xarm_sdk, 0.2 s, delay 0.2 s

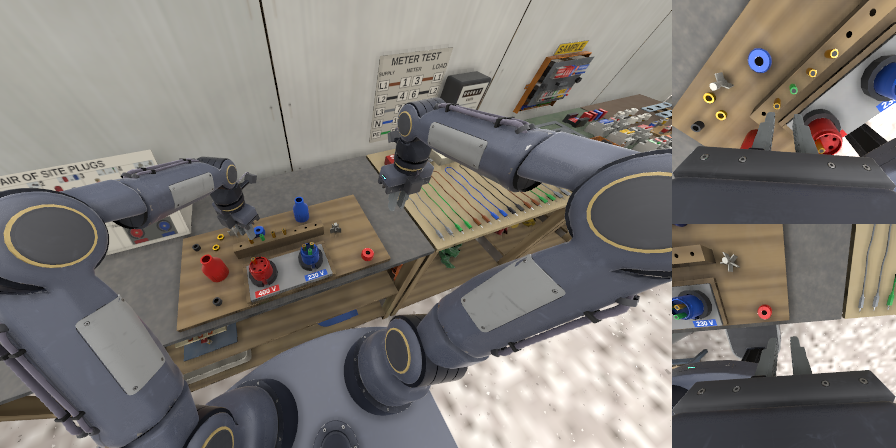R 371 -313 249, 0 0 -100, 0 -100 0, 17. L 506 90 135, -1 0 -100, -75 -66 0, 24. Base. Camera 44 -27 678, 58 -21 -78, -34 -94 0
right.set_servo_cartesian([370.7, -312.9, 249.3, -180.0, 0.1, 0.1])
right.set_gripper_position(129)
left.set_servo_cartesian([505.5, 89.6, 134.7, 179.7, 0.2, -48.7])
left.set_gripper_position(184)
base.move(0.0, 0.0, 0.0)

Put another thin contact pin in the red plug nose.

right.set_servo_cartesian([370.2, -312.8, 249.4, -180.0, 0.2, 0.1])
left.set_servo_cartesian([519.7, 89.8, 123.5, 180.0, -0.2, -54.6])
base.move(-0.1, -0.1, 0.0)
